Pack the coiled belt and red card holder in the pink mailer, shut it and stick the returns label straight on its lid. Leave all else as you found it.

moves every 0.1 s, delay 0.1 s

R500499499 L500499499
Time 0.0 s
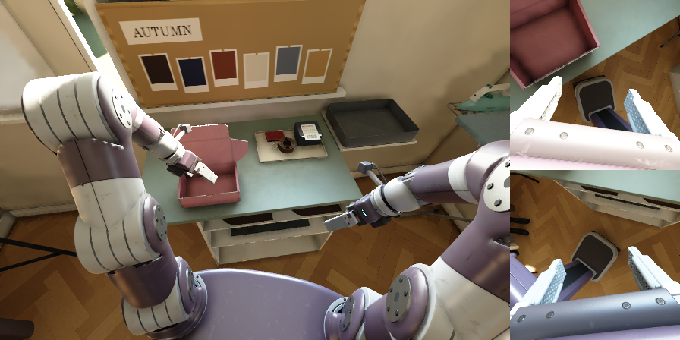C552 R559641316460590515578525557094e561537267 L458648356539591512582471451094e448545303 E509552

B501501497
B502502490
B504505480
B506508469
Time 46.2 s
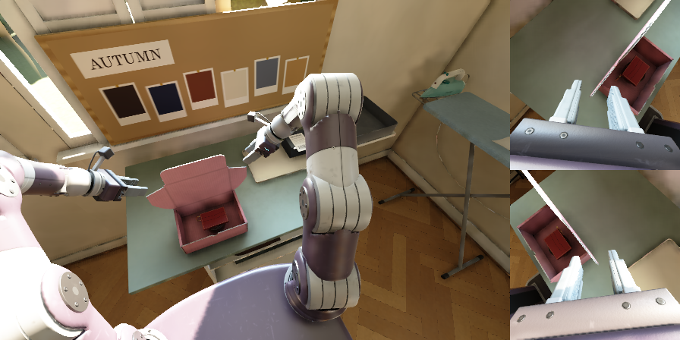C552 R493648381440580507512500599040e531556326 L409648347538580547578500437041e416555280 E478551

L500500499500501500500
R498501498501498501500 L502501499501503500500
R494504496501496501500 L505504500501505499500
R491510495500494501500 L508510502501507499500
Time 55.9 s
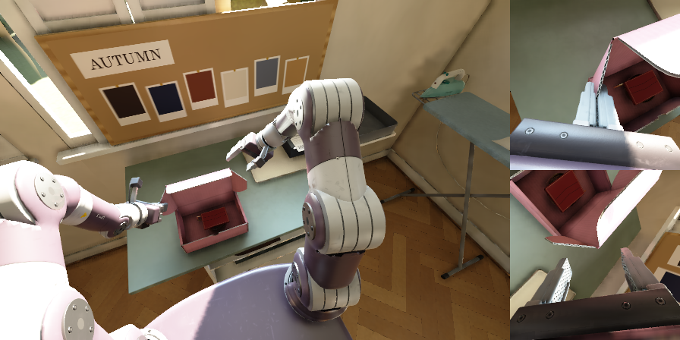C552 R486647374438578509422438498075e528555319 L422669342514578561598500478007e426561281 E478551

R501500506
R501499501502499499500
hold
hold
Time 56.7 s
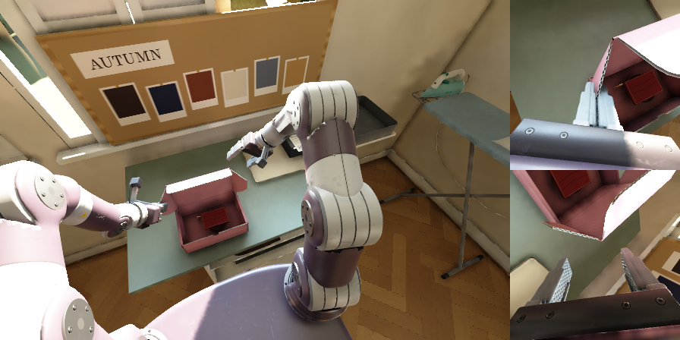C552 R485649377438578511421439488075e528557321 L422669342514578561598500478007e426561281 E478551

R488510489 L501499499501499500500
R489508488500502500500 L502499499501496500500
R491505488499502500500 L504499499500493500500
R494502490499502501500 L505498498500490500500
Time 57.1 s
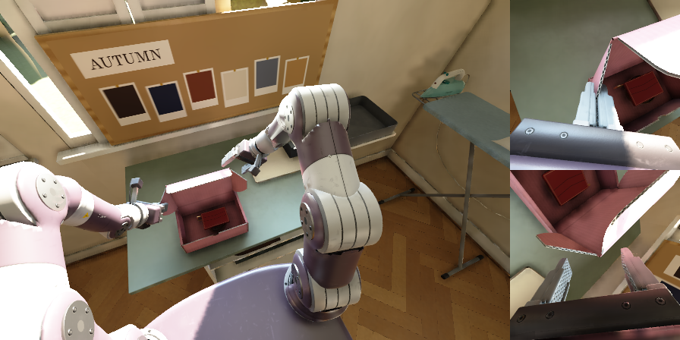C552 R480654373438578512422439490075e525558321 L422669342512577562598500481007e427561281 E478551

R495501492498503501500 L507499498500489500500
R496500494497504501500 L509499498500490500500
R496500496497504501500 L511500498500496500500
R496500496497503501500 L511500498501503501510
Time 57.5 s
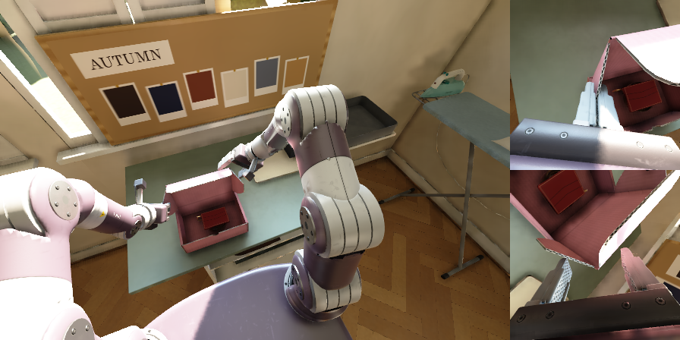C552 R478655370438577512422438495075e524557320 L425669342502577563600500496007e433561279 E478551

R496500496498502501500 L511500499501510501507
R495500496 L512500499501515500517
R495500497499501500500 L510500498501517500500
R495500497 L508500498500518500508
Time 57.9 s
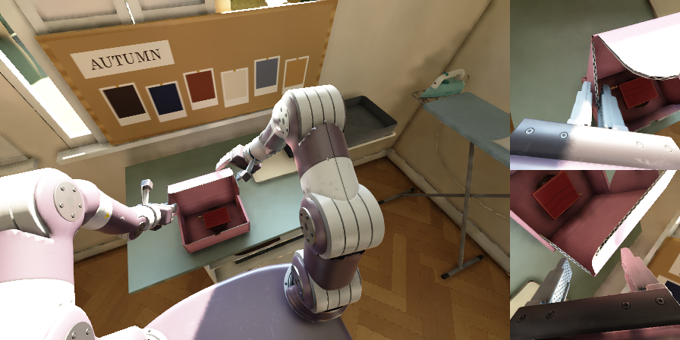C552 R476655369438577512422437500075e523557319 L430669342509577563599501484026e433561279 E478551

R495500497 L508500498500519500500
R496500497501499501500 L507500497500518500508
R496500497 L506499497500516499500
R496500498 L505499497500513499508
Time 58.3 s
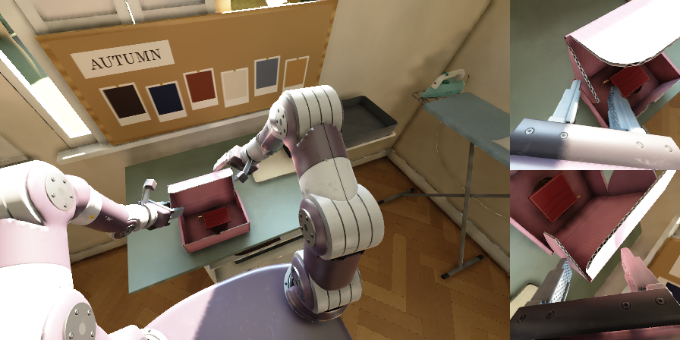C552 R474655368438577512422437500075e522557319 L433669341525577559591502458042e428561282 E478551

R497500498501500500500 L504499498500510500500
L503500499500507500500
L502499499
hold
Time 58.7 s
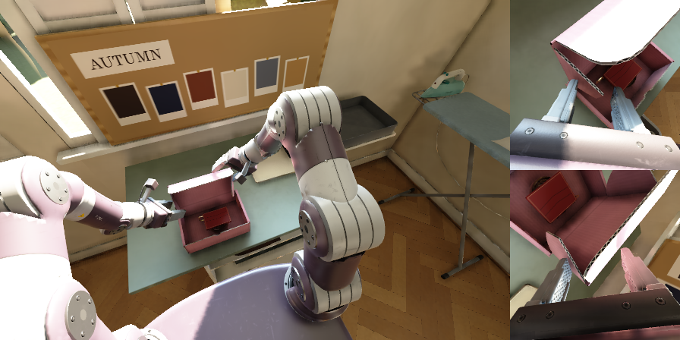C552 R473656367438577513422437499075e521557318 L434669340534577554583502445051e426561284 E478551

hold
R500500499500499500500
R501501498 L502499500
R502502497501498500500 L502499499501500500500
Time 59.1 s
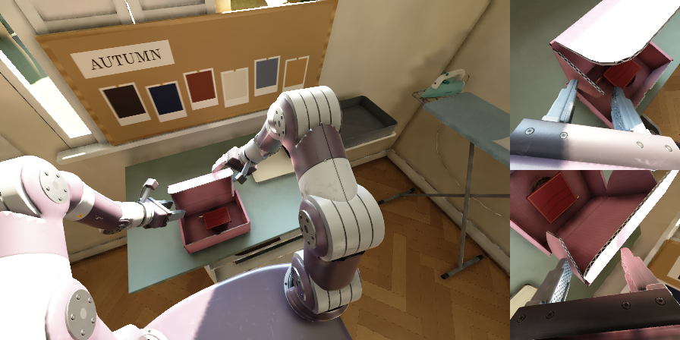C552 R473656367438577512422438498075e521557318 L434669340534577553583501444051e425561284 E478551

R502503496502497501500 L503499498
R503504494503496501500 L503500497502501501500
R505506491505496500500 L503501495503502501500
R505507487507496500500 L504503492503503501500
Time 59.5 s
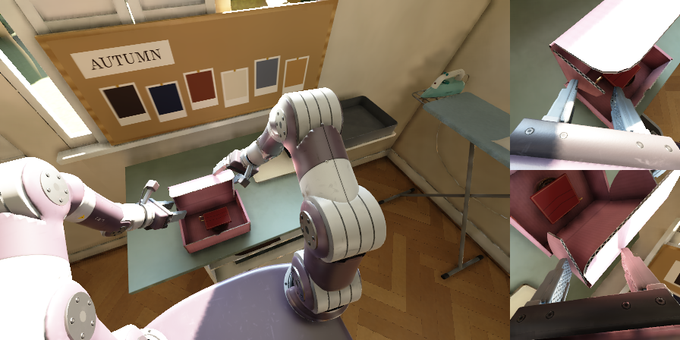C552 R474657366437576512423437492076e522558318 L435670339534577555583503444051e426562283 E478551

R506507484508495500500 L505506489505504502500
R507509481510495501500 L505509487506504503500
R507511479511495501500 L505511486507504503500
R508513477512494500500 L505514486507504503500
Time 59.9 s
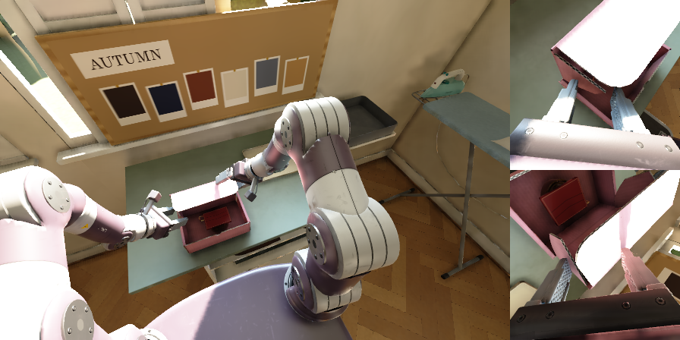C552 R477660359434573518425438478075e524559314 L436673334535573558579510440050e425564282 E478551

R508515477512494500500 L504515486507503503500
R507516479511495500500e503510494 L503515487507502503500
R507517481511496500500e500505501 L503515488507502503500e494518502
R507516485509496500500 L502514490506502503500
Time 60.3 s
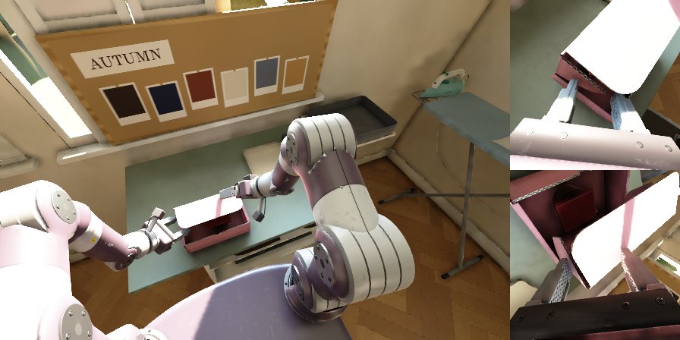C552 R480666351432569525428442462075e526563309 L438679329534568565576521438050e424571281 E478551

R506515488508496500503 L500512491505501502500
R505512492506498500500 L499509494504500501500
R504509495504499500505 L499507495502500501500
R504506497503499500500 L499504496501500501500
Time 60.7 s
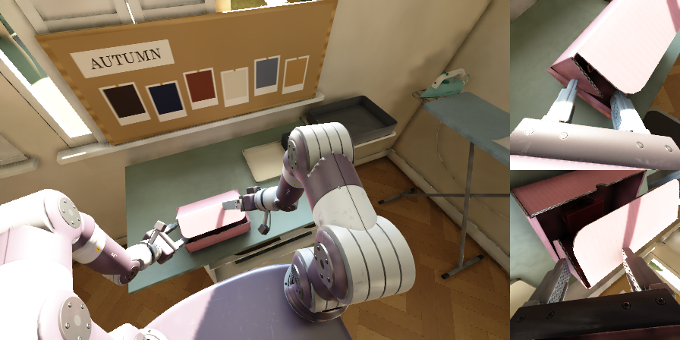C552 R482672346430565529430446452084e527568310 L438684326533564569575527439050e421578282 E478551

R503504498 L499502498
R502502499
Le503502493
hold
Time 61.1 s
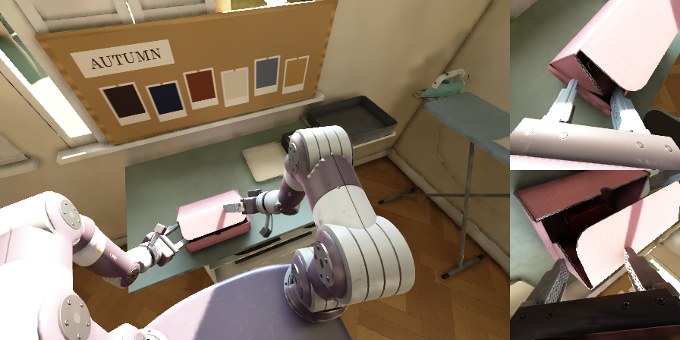C552 R483673345429564530431447451084e528570310 L437685325532564569574528439050e420579282 E478551

hold
L498497497
L494494495500501500500
L490490491500502501500
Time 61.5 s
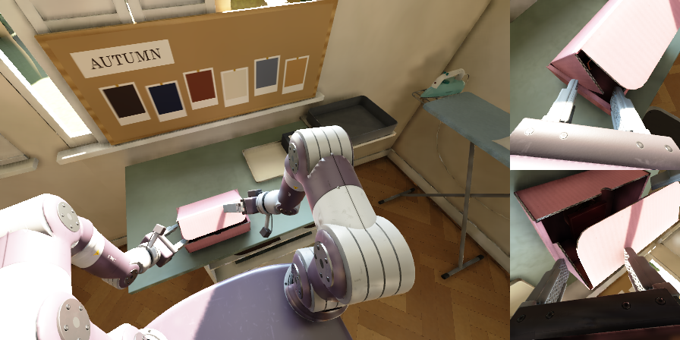C552 R483673345429564530431447451084e528570310 L437684325532564569574528439050e420579280 E478551

L487486489500502501500
L489480490498504501500
L493475493495507502530
L501471498492509502500
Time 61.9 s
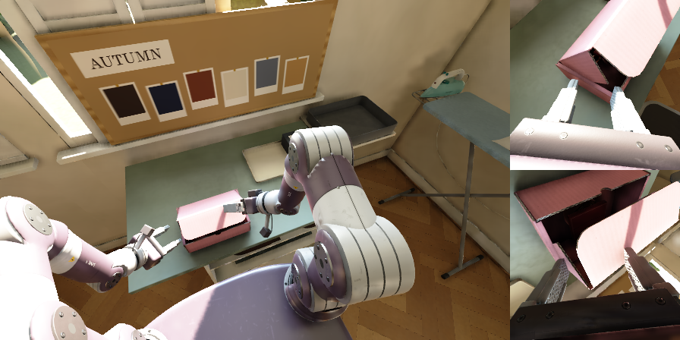C552 R483673346430564530431447451084e528570310 L432677321535566566571528435050e417573275 E478551

L508468504491511502500
L515468509490512502500
L521471512490512502500
L527478514491512501500
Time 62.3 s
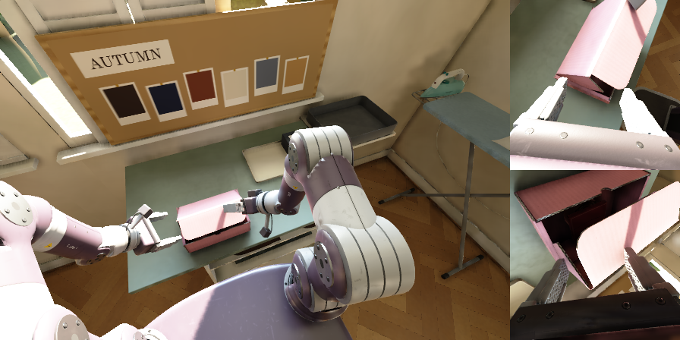C552 R483673346430564530431447451084e527570310 L436664323542576550558520421080e423558273 E478551

L533486516491511501500
L539494518492510501500
L543500519493509500500
L540503517495507500500
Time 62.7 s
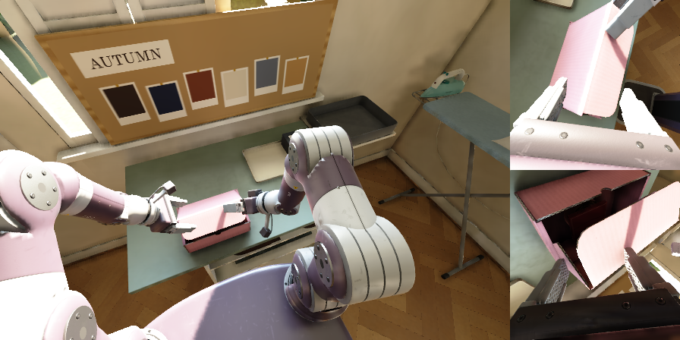C552 R483673345430565530431447451084e527569310 L451659330547582533545510411080e432552278 E478551

L534502515496506500500
L525501510497505499500
L516501506498503499500
L508500503
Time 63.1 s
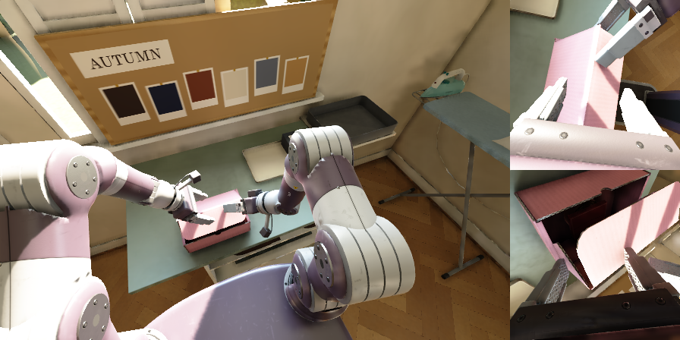C552 R483673345430564530431447451084e527569310 L463661335549584524537504407080e439554285 E478551

hold
hold
hold
L501503499
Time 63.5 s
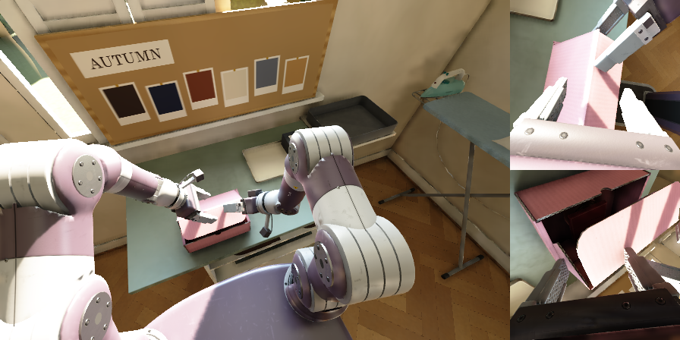C552 R483673345430564530431447451084e527569310 L465661336549584523537504407080e440554286 E478551

L501506499501500500500
L501511499502500501500
L501516499503500501500
L501519498504500501500
